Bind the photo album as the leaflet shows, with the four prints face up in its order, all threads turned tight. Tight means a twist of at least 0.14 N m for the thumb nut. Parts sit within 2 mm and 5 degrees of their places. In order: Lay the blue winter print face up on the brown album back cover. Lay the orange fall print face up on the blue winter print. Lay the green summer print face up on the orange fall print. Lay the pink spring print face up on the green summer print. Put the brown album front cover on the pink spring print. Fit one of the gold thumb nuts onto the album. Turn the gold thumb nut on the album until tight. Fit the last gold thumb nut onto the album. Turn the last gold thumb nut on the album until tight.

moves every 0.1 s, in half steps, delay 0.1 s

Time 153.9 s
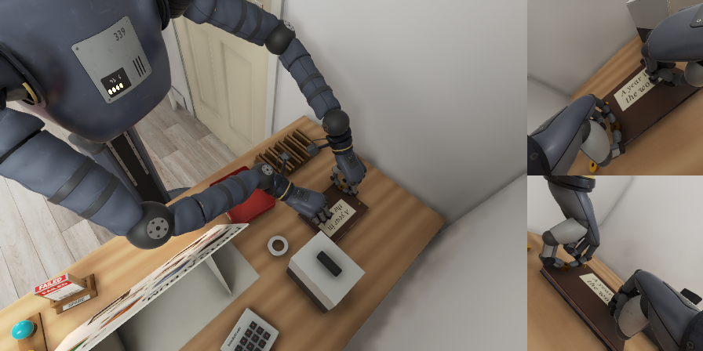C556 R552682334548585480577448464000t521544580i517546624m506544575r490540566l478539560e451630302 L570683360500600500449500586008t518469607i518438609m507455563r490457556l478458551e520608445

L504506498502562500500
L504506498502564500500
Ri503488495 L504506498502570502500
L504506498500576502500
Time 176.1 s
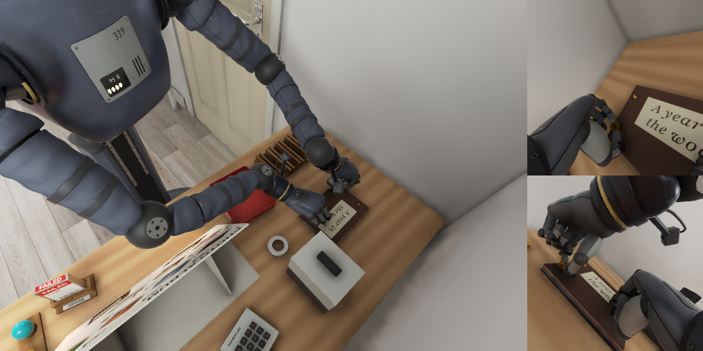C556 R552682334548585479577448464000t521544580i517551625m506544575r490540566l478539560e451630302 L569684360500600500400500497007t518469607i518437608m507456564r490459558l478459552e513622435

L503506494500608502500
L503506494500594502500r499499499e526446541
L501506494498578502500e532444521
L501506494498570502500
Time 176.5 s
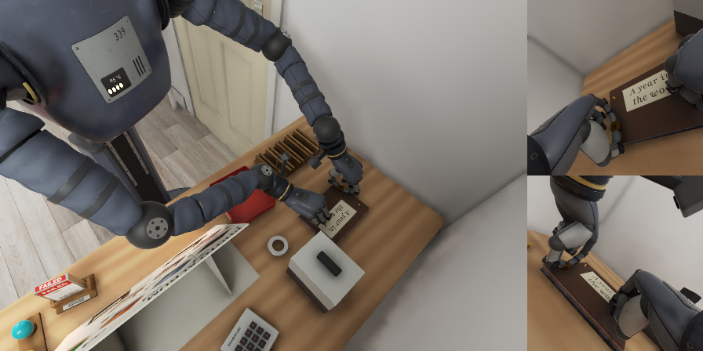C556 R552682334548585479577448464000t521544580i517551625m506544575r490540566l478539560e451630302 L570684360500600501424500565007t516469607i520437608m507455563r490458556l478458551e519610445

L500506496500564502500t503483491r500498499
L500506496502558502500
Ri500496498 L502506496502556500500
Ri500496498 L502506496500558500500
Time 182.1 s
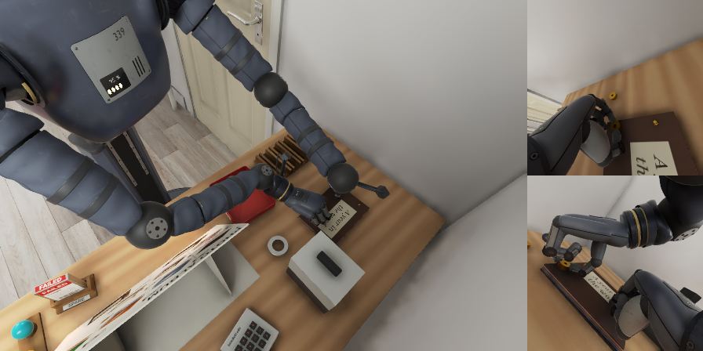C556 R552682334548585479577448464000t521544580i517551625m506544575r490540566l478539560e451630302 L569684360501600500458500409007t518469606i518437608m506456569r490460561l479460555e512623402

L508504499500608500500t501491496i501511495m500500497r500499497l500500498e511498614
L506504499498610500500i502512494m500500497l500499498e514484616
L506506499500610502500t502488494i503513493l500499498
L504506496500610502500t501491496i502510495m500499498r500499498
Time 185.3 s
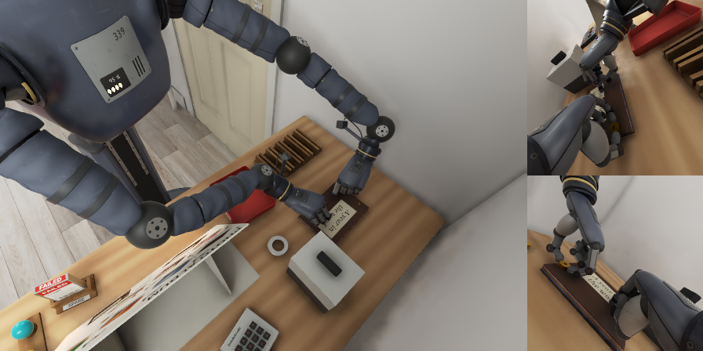C556 R552682334548585479577448464000t521544580i517551625m506544575r490540566l478539560e451630302 L570684359500600500553500585012t515472606i520435608m506455563r490457556l478458551e526607419

L504504502500428500500t501504500i498497500m500502507r500501503l501502503
L504504502500416500500t501501500m500501509r500502507l501502506
L504504500500418500500e490486575
L504502498500430500500i499500500m500499504r500500504l500501503
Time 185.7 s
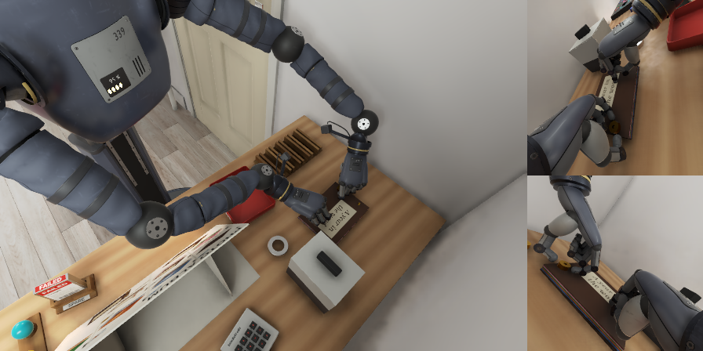C556 R551682334548585479577448464000t521544580i517551625m506544575r490540566l478539560e451630302 L570684360500600501509499600017t516476607i518431608m506457569r490459560l479460554e523608435

L504502496500440500500r500500502l500500502
L502504498500444502500m500500502r500500502l500500502e496494524
L502504498498444502500
L504506498500442502500r500500502
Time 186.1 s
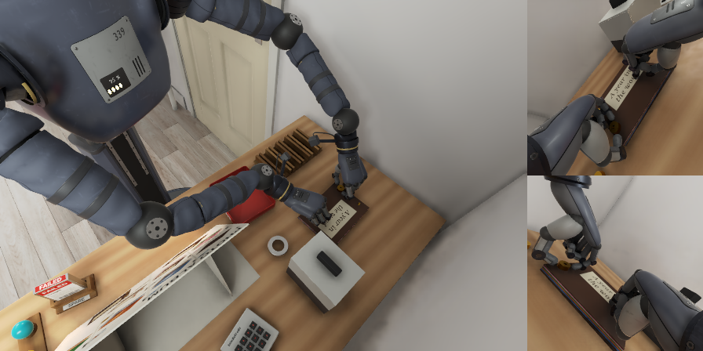C556 R551682334548585479577448464000t521544580i517551625m506544575r490540566l478539560e451630302 L569684360500600501462499593017t517475607i517431608m506456574r490459564l479461558e523605443

L504504498500442500500
L504504498500440500500
L506504499500426500500
L506504499500408500500
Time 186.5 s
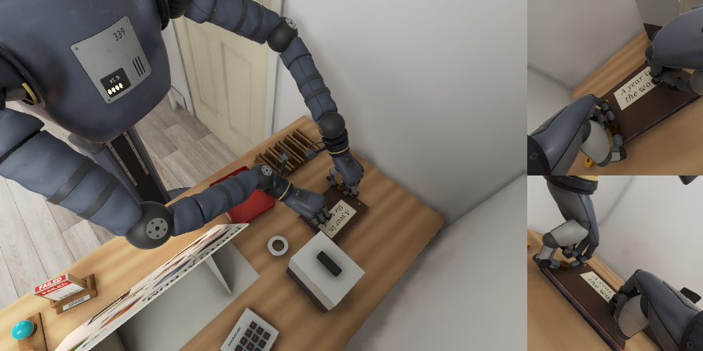C556 R551682334548585479577448464000t521544580i517551625m506544575r490540566l478539560e451630302 L569684360500600500427500568016t517475607i517431608m506457574r490459566l479461559e519609445

L504504498502396500500
L504504498502394500500
L504504498502394500500e489540412
L502506498502392500500
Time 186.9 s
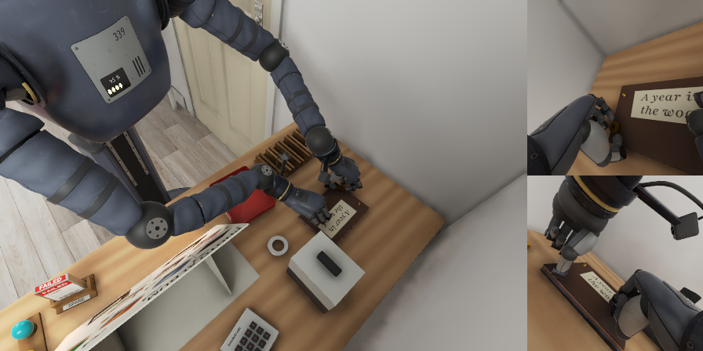C556 R551682334548585479577448464000t521544580i517551625m506544575r490540566l478539560e451630302 L569684360500600499400500503016t517475607i517431608m506457574r490459566l479461559e514621435

L502504496502392500500
L502504496502394502500e492508385
L502504496504394502500
L502504496504396502500
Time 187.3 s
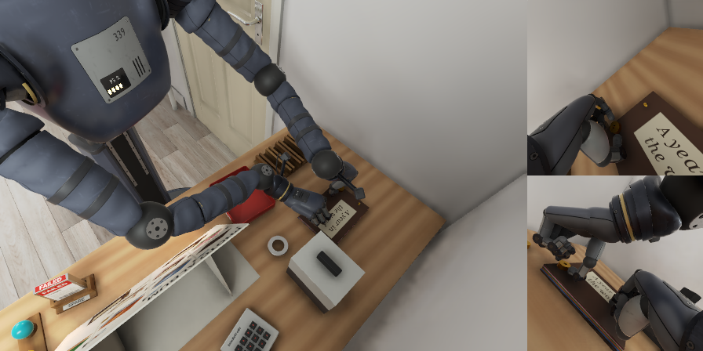C556 R552682334548585479577448464000t521544580i517551625m506544575r490540566l478539560e451630302 L569684360500600499436499423016t517475607i517431608m506457574r490459566l479461559e512625406

L501506494502428502500
L500504496
hold
L504504500500500500500
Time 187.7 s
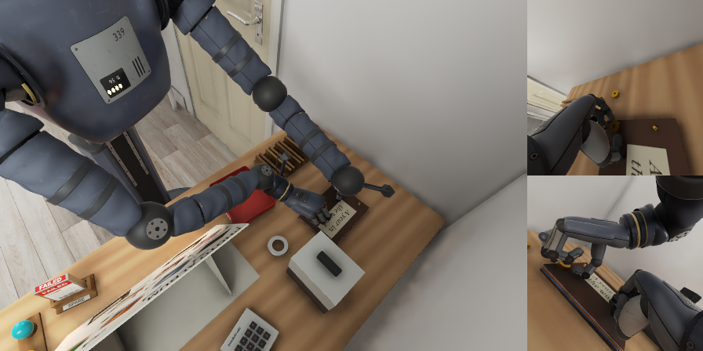C556 R552682334548585479577448464000t521544580i517551625m506544575r490540566l478539560e451630302 L569684359500600500473500404016t517475607i517431608m506457574r490459566l479461559e511623396

hold
Lt501497500i500503500
Lt501490500i501506500
L504504498502502502500t501493500
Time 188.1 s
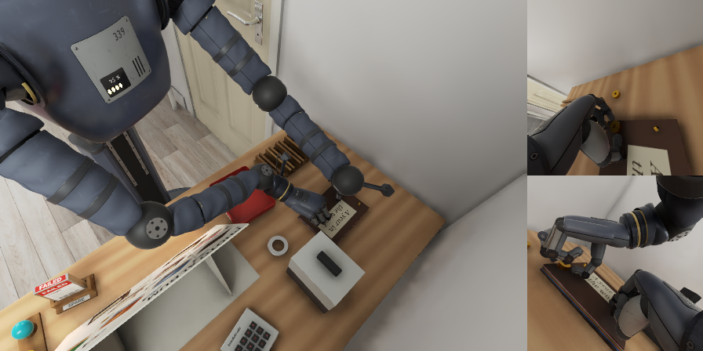C556 R552682334548585479577448464000t521544580i517551625m506544575r490540566l478539560e451630302 L569684360500600500473500404014t517474607i517433608m506457574r490459566l479461559e511623396

L504504498502504502500t500497499i500506499
L506504499500504500500t500503498i500503498
Lt501493495i502511494m500500498r500500498l500500499
L504504498500502500500t502483491i504518489m500500497r500500497l501500497
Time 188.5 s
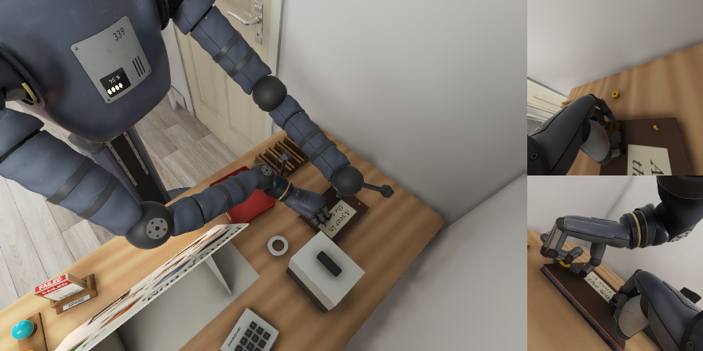C556 R551682334548585479577448464000t521544580i517551625m506544575r490540566l478539560e451630302 L569684360500600500471500404009t517470607i518436608m506457574r490459566l479461559e511623396

L504502496500504500500t502479490i504520488m500500497
L504502496500506502500m500500497r500500497
L504504498500518502500t503478488i505523486m500500497r500500497l501499498
L504504498500532500500t503478488m500500497l501500498
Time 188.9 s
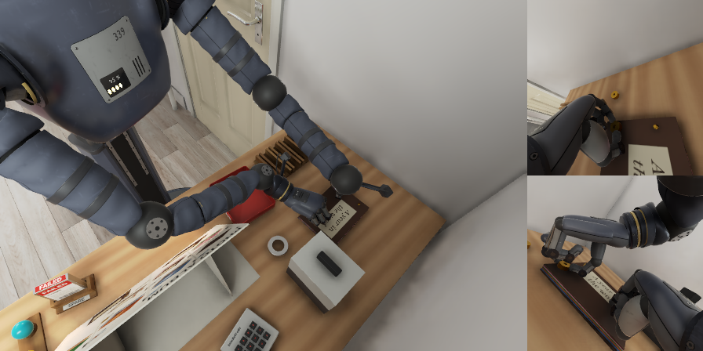C556 R551682334548585479577448464000t521544580i517551625m506544575r490540566l478539560e451630302 L569684360500600500468500405007t517469606i518437608m506457571r490459563l479461556e511623397

L506504499500562500500t503479488i504522486m500500497r500500497l500500498e505512567
L506506499500592500500t502480489i504521487m500500497l500500498
L506506499500606500500t502481489i504520487m500500497r500500497l500500498
L506506499502610500500t502482490i504519488m500500497l500499498e513486612
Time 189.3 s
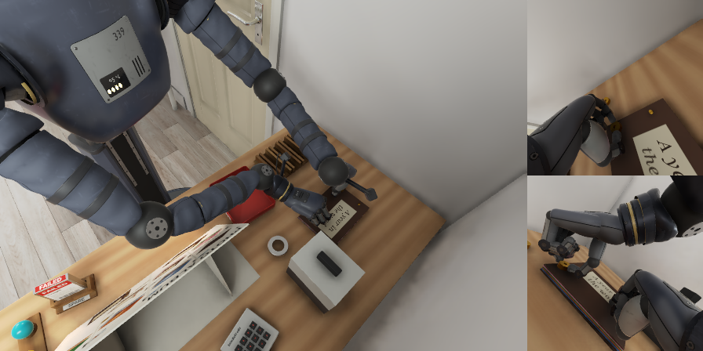C556 R551682334548585479577448464000t521544580i517551625m506544575r490540566l478539560e451630302 L569684360500600500430500428007t517469607i518438609m506457567r490460560l479461554e512626412

L506506497502610500500t502483490r500499498
L504506496500610502500t502483491i503518489m500499498l500499499
L504506496500610502500t502484491r499499499l500499499e515454586
L504506496500610502500m500499499r499499499
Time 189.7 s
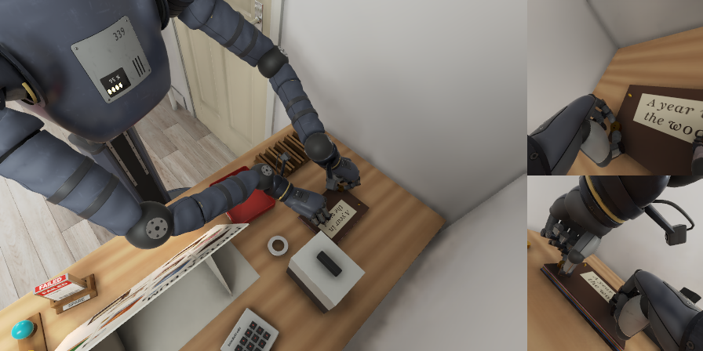C556 R551682334548585479577448464000t521544580i517551625m506544575r490540566l478539560e451630302 L569684360500600500400500502007t517469607i518438608m506456564r490459557l479460552e514621434

L502506496500596502500l500499499
L501506494498578502500i501517490r500499499e528448523
L501506494498570502500t503484492r500499499
L500506496500564502500
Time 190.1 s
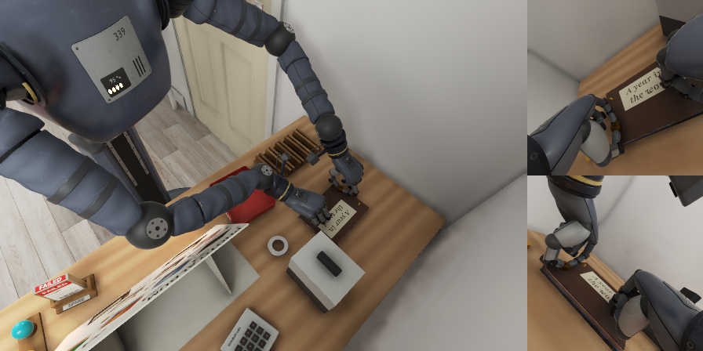C556 R552682334548585479577448464000t521544580i517551625m506544575r490540566l478539560e451630302 L570684360500600500431500572007t516469607i520438608m506455563r490458556l478458551e521607445

L500506496500558502500
L500506496502554502500
L500506496502554500500
L500506496502558502500
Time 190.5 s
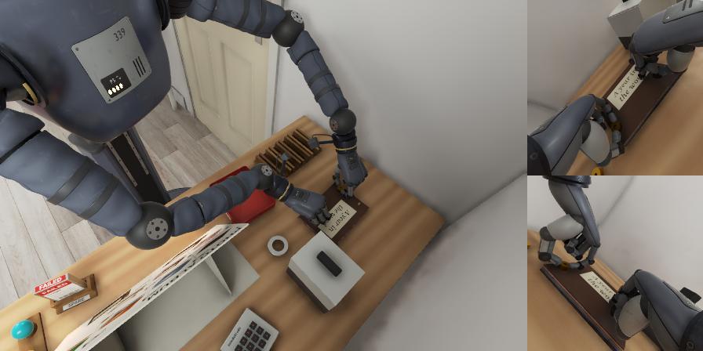C556 R552682334548585479577448464000t521544580i517551625m506544575r490540566l478539560e451630302 L570684360501600500467500594007t517469607i520438609m506455563r490457556l478458551e524603442

L502506496500566502500
L502506496500572502500e498532443
L500506498500576502500
L500506498502580502500t503485492
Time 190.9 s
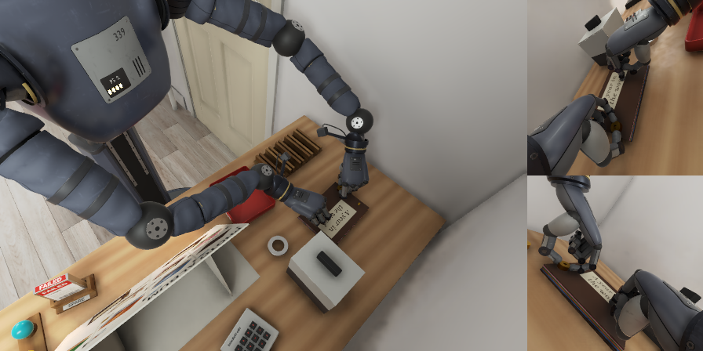C556 R551682334548585479577448464000t521544580i517551625m506544575r490540566l478539560e451630302 L570684359501600500516500599007t517469607i520438609m506455563r490457556l478458551e525608430

L500506498502582502500
L500504498500558502500
hold
hold
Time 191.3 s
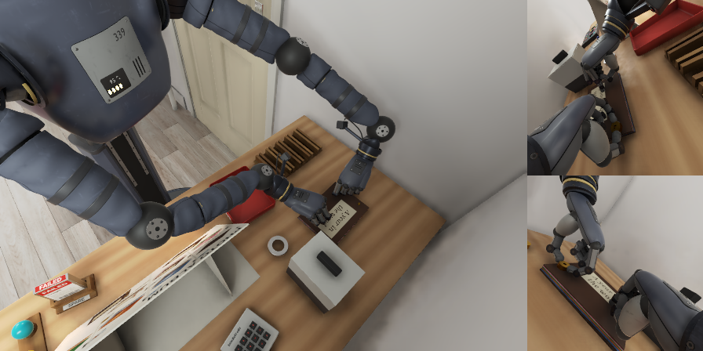C556 R552682334548585479577448464000t521544580i517551625m506544575r490540566l478539560e451630302 L570684359500600499558500581007t517469607i520438609m506455563r490457556l478458551e526607415

Lt504486492i501516490
L502504500502500500500t503488495i500514492
Lt501495498i500506497
L502506498502498500500t499500500i502500500
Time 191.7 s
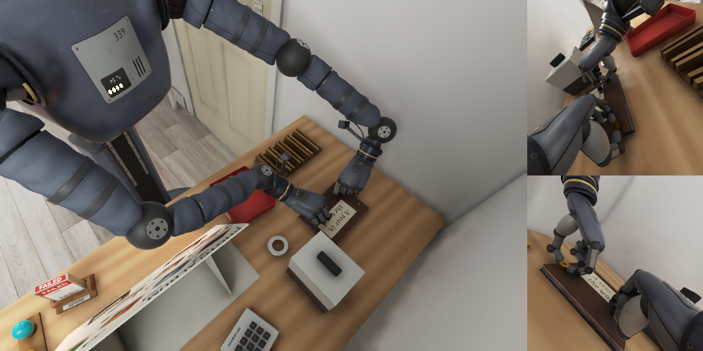C556 R552682334548585479577448464000t521544580i517551625m506544575r490540566l478539560e451630302 L570684359500600500560500580008t518469607i518438609m506455563r490457556l478458551e526607414

L504506498500492500500t499502500i502498500
L504506500500486500500t499504501i501497500
L504506500500466500500t500505500i501496500
L504506498500446500500t500505499i499494499m500501504r500500503l500501503
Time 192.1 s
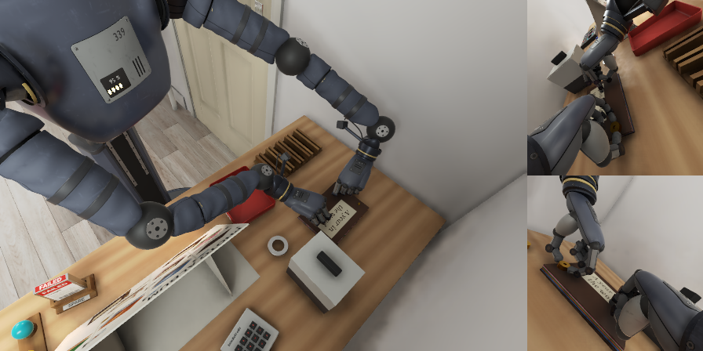C556 R552682334548585479577448464000t521544580i517551625m506544575r490540566l478539560e451630302 L570684359500600500553500585012t516472607i519435609m506455563r490457556l478458551e526608420

L506504501500428500500t500502499i498496499m500501507r500501504
L506502501502416500500m500502507r500502507l501502506e487494591
L506502501500418500500m500500506l500501504
L504504498498430500500m500500504r500500503l500500503
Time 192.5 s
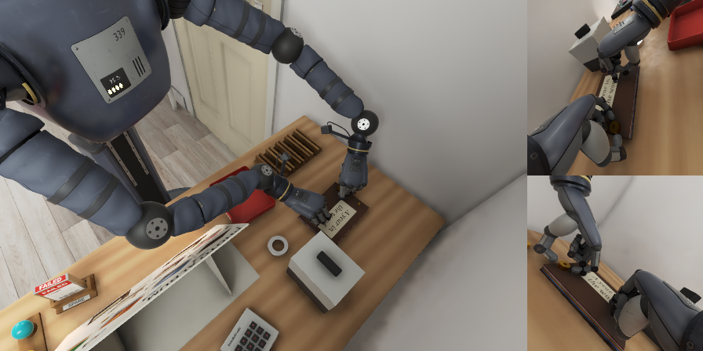C556 R551682334548585479577448464000t521544580i517551625m506544575r490540566l478539560e451630302 L570684360500600501509499600017t517475606i518431608m506457569r490459560l478460554e523608434

L502504498498438502500m500499503r500500502l500500502
L502504498500442502500r500500502
L504504498500442500500m500500501e490504517
L504504498500442500500r500500502l501500501
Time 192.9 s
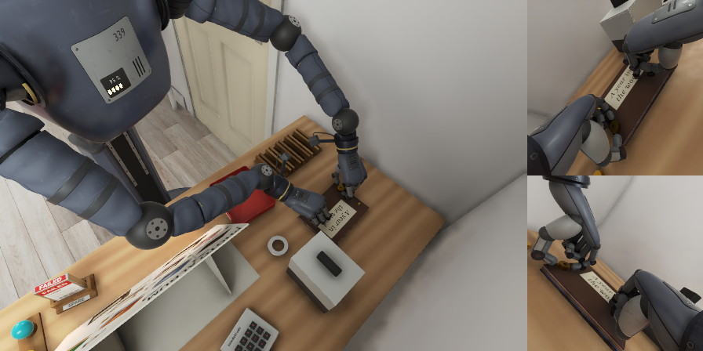C556 R552682334548585479577448464000t521544580i517551625m506544575r490540566l478539560e451630302 L569684360500600501457500590017t517475607i518431608m506456574r490459565l478460558e522606444

L504504500500440502500
L504504498500436500500
L504504498500420500500l500501501
L504504498500406500500
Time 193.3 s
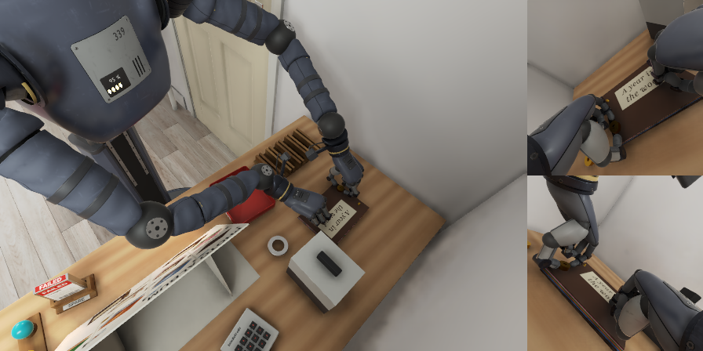C556 R551682334548585479577448464000t521544580i517551625m506544575r490540566l478539560e451630302 L569684360500600500425500566016t516475607i518431608m506457574r490459566l479460559e518611445

Ri501497498 L506504499502396500500e480552442
L504506498502394500500
L504506498502392500500
L502506498502392500500
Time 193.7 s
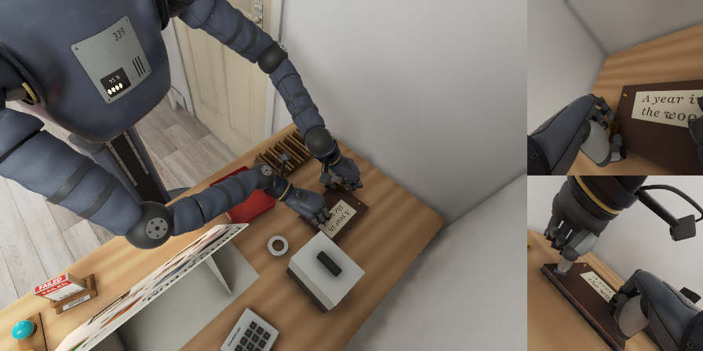C556 R551682334548585479577448464000t521544580i517551625m506544575r490540566l478539560e451630302 L569684360500600499400500499016t516475607i518431608m506457574r490459566l478461560e513622434

L500504496502392502500e493516387
L500504496502394502500
L502504496504394502500
L502506496504400502500
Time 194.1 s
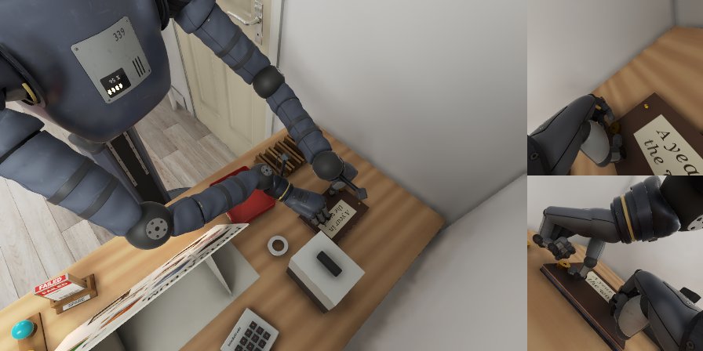C556 R551682334548585479577448464000t521544580i517551625m506544575r490540566l478539560e451630302 L569684360501600498431500427016t516475607i518431608m506457574r490459566l478461560e511627411

L500504496502438502500
L500504496502478502500
Ri500497498
hold
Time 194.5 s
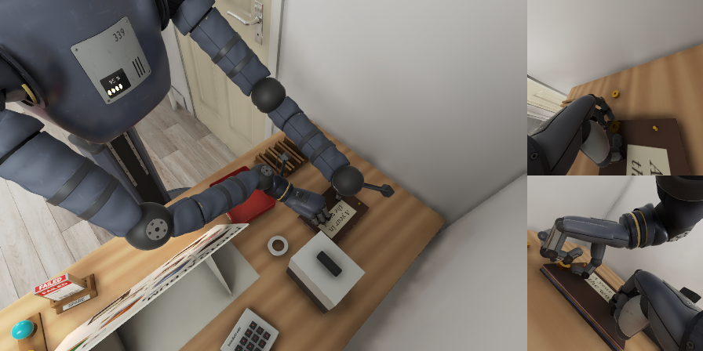C556 R551682334548585479577448464000t521544580i517551625m506544575r490540566l478539560e451630302 L569684360500600500473500404016t516475607i518431608m506457574r490459566l478461560e511623395

hold
hold
Lt501492500i500508500
L504504500500502500500t501496499i500503499
L504504500500504500500t501490496i501509496m500500498r500500498l500499498
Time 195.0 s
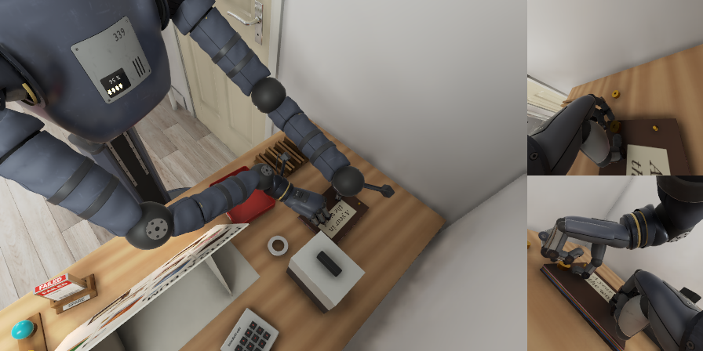C556 R551682334548585479577448464000t521544580i517551625m506544575r490540566l478539560e451630302 L569684360500600500472500404011t517472607i517434608m506457574r490459566l478461560e511623396

Lt500499500i500501500m500500501r500501500l501500500
L504504498500502502500t500498499i501506499m500500499r500500499l501500499
L504504498500502502500t501489495i502513494m500500498r500500497l500500498
L504506498500504500500t502481489i504520487m500500497l500500497
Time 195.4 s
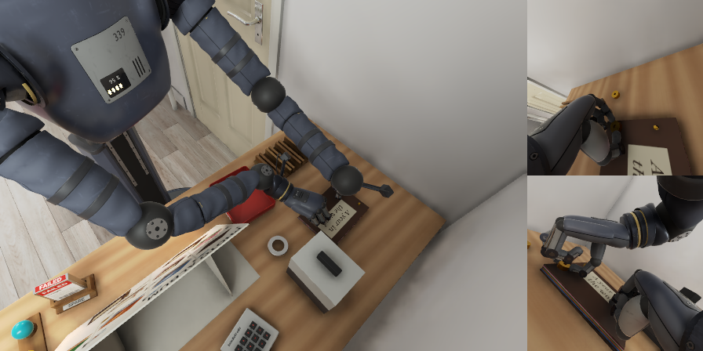C556 R551682334548585479577448464000t521544580i517551625m506544575r490540566l478539560e451630302 L569684360500600500470500404008t517470606i518437607m506457573r490460565l479461559e511624396

Ri500496498 L504506498500508500500i504519488m500500497r500500497
L504506498500520502500t503478488i505522487m500500497r500500497l501499498
L506506499500538502500m500500497l501499498
L506506499500568500500m500500497r500500497l501499498e504514575
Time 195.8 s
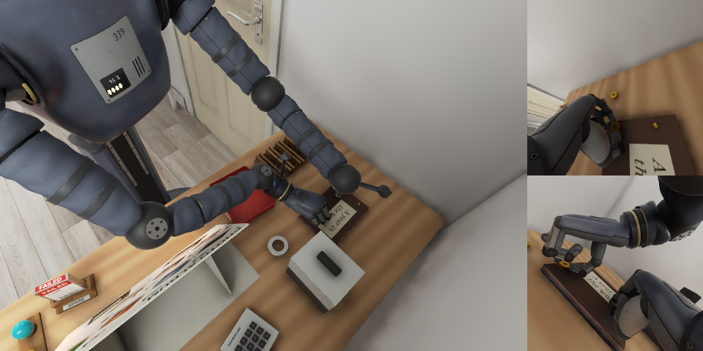C556 R551682334548585479577448464000t521544580i517551625m506544575r490540566l478539560e451630302 L569684360500600500463500407007t518469606i518437607m506457570r490460562l479461556e510625399

L508508499500596500500m500500497r500499497l500500498
L508508499500608502500t502479488m500500497l500500498
L506508499500612502500t502480489i505521487m500500497r500499497l500500498e510484616
L506508499500612500500t502481489l500499498e515470610
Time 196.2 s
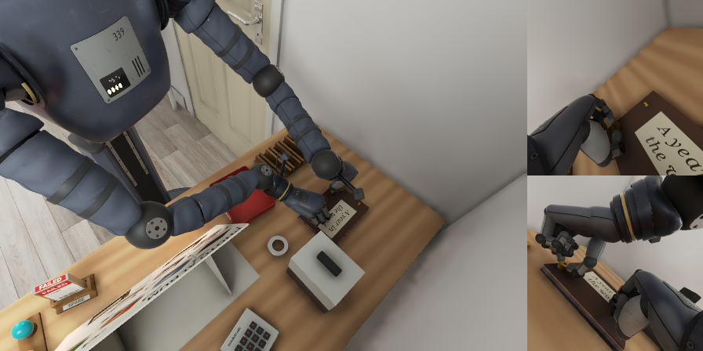C556 R551682334548585479577448464000t521544580i517551625m506544575r490540566l478539560e451630302 L569684360500600500415500447007t518469606i518437608m506457566r490459558l479460553e511627418

L506508497500612500500i504520488m500499498r500499498e514462598
L504508496500612502500t501482490i504519488l500499499e516454584
L504508496500610502500m500499499r499498499e522446565
L502508496500594502500e526446541
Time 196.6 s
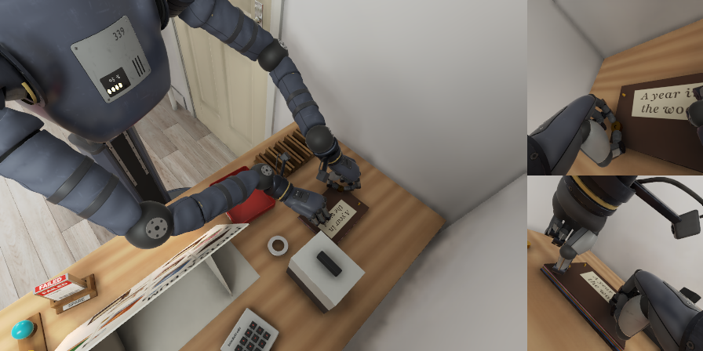C556 R551682334548585479577448464000t521544580i517551625m506544575r490540566l478539560e451630302 L570684360500600500407500536007t518469606i518437608m506456563r490458556l478459551e516615442

L500508496500578502500e530448521
L500510496500572502500e530450505
L500508496500566502500
L502508498500558502500
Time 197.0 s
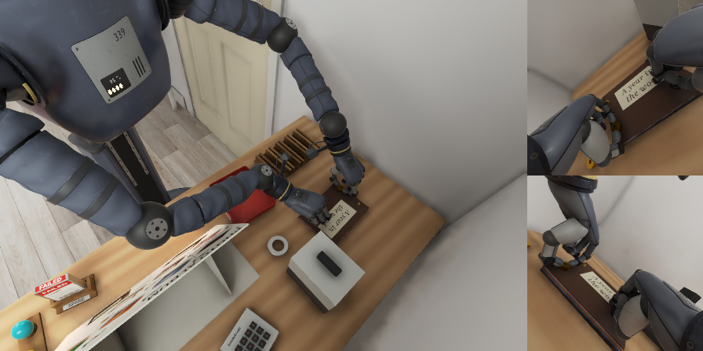C556 R552682334548585479577448464000t521544580i517551625m506544575r490540566l478539560e451630302 L570684360500600500443500582008t516469606i518437608m506455563r490457556l478459551e522605444

L502508498500556502500
L502508498500556500500
L502508498502562500500
L502508498502572502500
